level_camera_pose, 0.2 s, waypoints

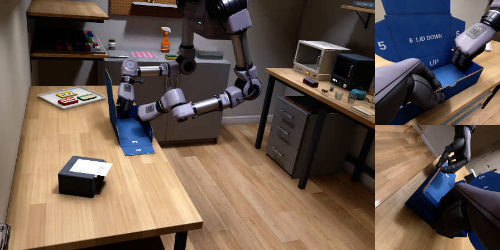R -238 628 1511, -26 96 -5, 34 4 -94, 4, tips 15 35 123, 21 54 125, 5 54 124, -12 43 56, -28 39 52. L -127 612 1404, -11 83 54, 99 2 16, 0, tips 16 -39 124, 21 -52 125, 5 -50 123, -12 -43 55, -28 -40 51. Base. Camera 1485, 4 40 92, 99 -11 0
R440657628474596495534504406004t500500500i500500500m500500500r500500500l500500500 L468653601489583554599502516000t500500500i500500500m500500500r500500500l500500500 B500500500

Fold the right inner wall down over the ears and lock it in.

R441659628473596499534509406000t503524489i499486494m500488494 L469654601489583554599502517000t502473487i499514494m500510494r500501501
